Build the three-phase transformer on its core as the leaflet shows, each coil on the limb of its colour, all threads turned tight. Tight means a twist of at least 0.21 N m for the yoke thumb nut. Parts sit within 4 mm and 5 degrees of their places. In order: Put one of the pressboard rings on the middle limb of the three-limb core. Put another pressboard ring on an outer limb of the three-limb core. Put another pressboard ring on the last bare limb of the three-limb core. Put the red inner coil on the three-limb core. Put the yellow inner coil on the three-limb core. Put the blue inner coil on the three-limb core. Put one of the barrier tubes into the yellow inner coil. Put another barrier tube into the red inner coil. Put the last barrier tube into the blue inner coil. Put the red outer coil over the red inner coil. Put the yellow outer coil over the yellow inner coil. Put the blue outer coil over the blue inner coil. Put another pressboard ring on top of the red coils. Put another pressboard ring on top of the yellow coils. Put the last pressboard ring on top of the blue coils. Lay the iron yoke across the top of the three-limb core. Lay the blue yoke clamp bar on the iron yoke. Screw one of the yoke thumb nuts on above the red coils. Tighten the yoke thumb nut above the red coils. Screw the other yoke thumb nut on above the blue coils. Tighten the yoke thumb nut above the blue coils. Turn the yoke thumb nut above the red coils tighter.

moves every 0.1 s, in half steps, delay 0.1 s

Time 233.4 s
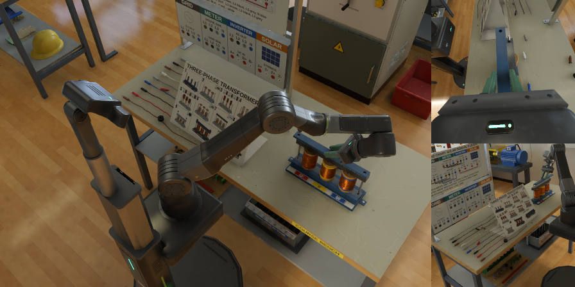C550 R590807489446570547566500575027e535731467

R507508513
R500512503
R497514500
R497520500
R497524500
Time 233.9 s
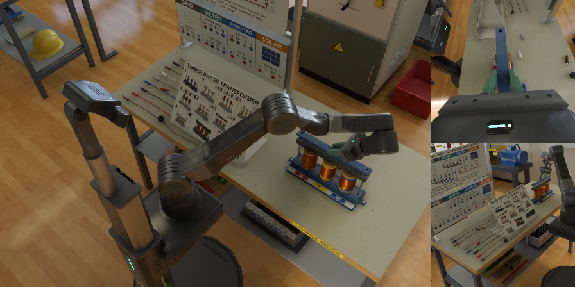C550 R592811492446570548566500575027e537733468

R497522500
R497516500
R497508500
hold
hold
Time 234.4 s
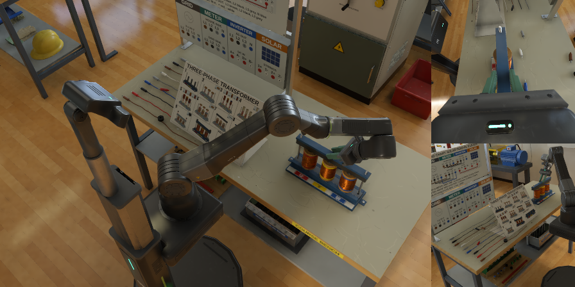C550 R592815492446570548566500575027e538735468

R496500498500500500515
hold
hold
hold
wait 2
R497484500
